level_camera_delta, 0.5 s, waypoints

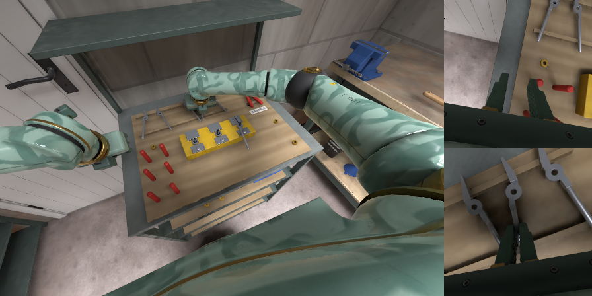R -92 451 500, -12 89 43, 97 1 25, 7. L -295 362 227, -20 87 46, 91 0 41, 30. Base. Camera 483, 0 83 56, 100 0 0

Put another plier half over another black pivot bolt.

R502482495500500499493 L500500500
